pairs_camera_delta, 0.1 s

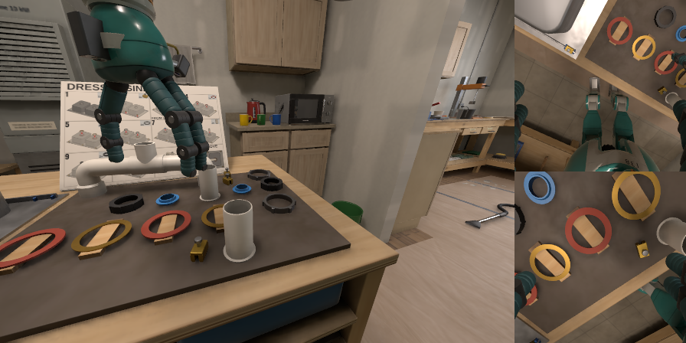R -137 -20 227, -1 94 33, 95 11 -30, 115, tips 0 -67 145, 12 65 146, -12 66 146. L -309 -180 48, 0 94 34, 70 -25 67, 126, tips 0 75 145, 12 -74 147, -12 -74 147. Base. Head -46 20. Camera 196, 0 -94 -34

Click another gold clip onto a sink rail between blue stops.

R: position x=+7 y=+44 z=-7 rotation rx=+0.0 ry=-11.4 rz=-3.8 grip=-1 thumb thumb_x=+0 thumb_y=+0 thumb_z=+0 index index_x=+0 index_y=+0 index_z=+0 middle middle_x=+0 middle_y=+0 middle_z=+0 | L: position x=+0 y=+0 z=+0 | base forward=+0 left=+0 turn_left=+0.0
